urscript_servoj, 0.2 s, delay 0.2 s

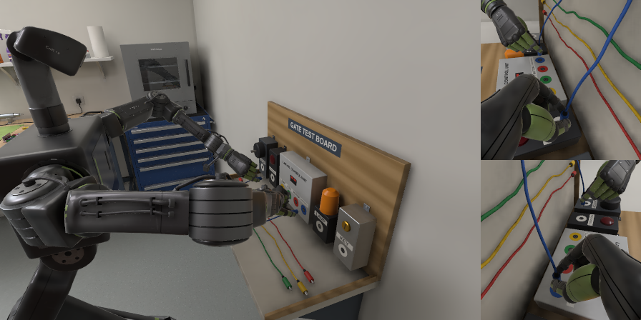R joints 98 33 -126 94 6 -11 32, 609 -75 70, 77 -1 -64, 0 100 -1, 1, tips 14 36 124, 16 59 126, 7 45 62, -10 43 56, -22 41 51. L joints 100 49 -128 97 39 0 -9, 591 179 69, 76 -1 -65, 1 100 0, 0, tips 14 -37 124, 16 -60 125, 7 -44 65, -10 -41 57, -21 -40 52. Torso joints 433. Base. Camera 250 -684 585, 28 86 -42, 94 -32 -4
servoj([1.7165, 0.5773, -2.1971, 1.6396, 0.1070, -0.1919, 0.5670]) # right
rq_move(252) # right
set_thumb([0.014, 0.036, 0.124]) # right
set_index([0.016, 0.059, 0.126]) # right
set_middle([0.007, 0.045, 0.062]) # right
set_ring([-0.010, 0.043, 0.056]) # right
set_little([-0.022, 0.041, 0.051]) # right
servoj([1.7479, 0.8517, -2.2397, 1.6932, 0.6888, 0.0028, -0.1530]) # left
rq_move(254) # left
set_thumb([0.014, -0.037, 0.124]) # left
set_index([0.016, -0.060, 0.125]) # left
set_middle([0.007, -0.044, 0.065]) # left
set_ring([-0.010, -0.041, 0.057]) # left
set_little([-0.021, -0.040, 0.052]) # left
set_torso([0.433])
set_base([0.000, 0.000, 0.0000])

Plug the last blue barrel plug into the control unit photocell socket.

servoj([1.7178, 0.5789, -2.1973, 1.6449, 0.1067, -0.1953, 0.5668]) # right
rq_move(255) # right
set_thumb([0.016, 0.051, 0.119]) # right
set_index([0.018, 0.045, 0.121]) # right
set_middle([0.006, 0.045, 0.062]) # right
set_little([-0.021, 0.041, 0.051]) # right
servoj([1.7565, 0.7623, -2.2585, 1.6063, 0.7135, 0.0286, -0.1209]) # left
rq_move(255) # left
set_thumb([0.016, -0.049, 0.120]) # left
set_index([0.017, -0.049, 0.121]) # left
set_middle([0.007, -0.045, 0.063]) # left
set_ring([-0.010, -0.042, 0.056]) # left
set_little([-0.021, -0.041, 0.051]) # left
